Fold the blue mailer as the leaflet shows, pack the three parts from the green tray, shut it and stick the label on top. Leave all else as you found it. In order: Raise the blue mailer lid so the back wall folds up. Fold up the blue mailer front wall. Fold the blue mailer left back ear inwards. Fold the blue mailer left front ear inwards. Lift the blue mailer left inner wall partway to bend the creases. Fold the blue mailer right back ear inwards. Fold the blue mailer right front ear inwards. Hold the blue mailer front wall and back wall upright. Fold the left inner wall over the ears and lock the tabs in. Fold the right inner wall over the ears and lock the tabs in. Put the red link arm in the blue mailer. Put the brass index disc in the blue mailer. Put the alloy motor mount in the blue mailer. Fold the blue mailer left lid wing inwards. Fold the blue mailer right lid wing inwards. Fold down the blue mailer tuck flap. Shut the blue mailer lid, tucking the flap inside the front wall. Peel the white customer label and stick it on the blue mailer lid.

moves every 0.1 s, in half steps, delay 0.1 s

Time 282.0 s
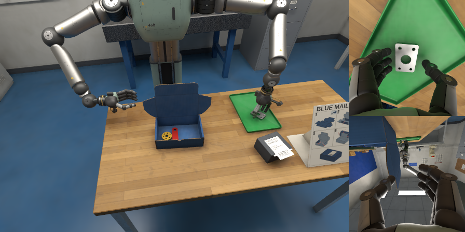C546 R438677452599509506494500600051t500465645i523534647m500533647r477534647e343603495 L616709454500600500427500431068t500544645i523459646m500458647r477459647e623587509

hold
hold
Lt500498500i500502500m500502500r500502500
Lt500495500i500505500m500506500r500505500
Lt500491500i500509500m500509500r500509500
Lt500489500i500511500m500512500r500512500
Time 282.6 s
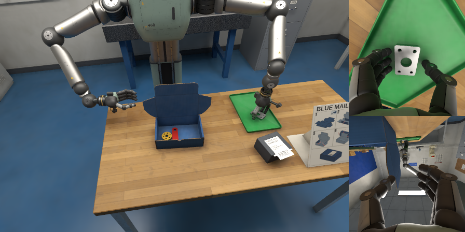C546 R438677452599509506494500600051t500465645i523534647m500533647r477534647e343604495 L616712454500600500427500431067t500543645i523460646m500458646r477459646e623588508

Lt500488500i500512500m500512500r500512500
Lt500488500i500512500m500512500r500512500
Li500506500m500507500r500507500
Lt500496499i500500499m500499500r500500499
Lt500491497i500501499m500501499r500501499
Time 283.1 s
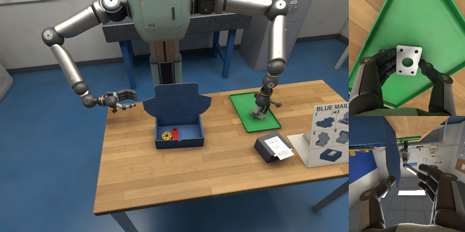C546 R438677452599509506494500600051t500465645i523534647m500533647r477534647e343604495 L616712454500600500427500431046t500534646i523471647m500470647r477470647e623588508

Lt500488497i500504499m500503499r500503499
Lt500489497r500505499
Li500507499m500506499r500506499
Lt500489498
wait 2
L500494502
L500480502
L498442502
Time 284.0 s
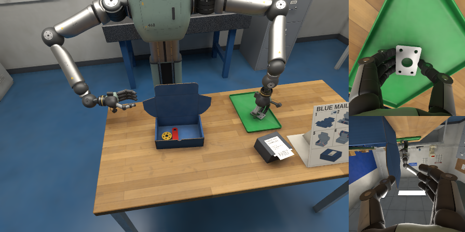C546 R438677452599509506494500600051t500465645i523534647m500533647r477534647e343604495 L616711454500600500427500431046t500533645i523470646m500469646r477469646e623588508

L492408499500498500500
L468408482500492500500
L442426463500486500500
L425452449500482500500
L414470440500480500500
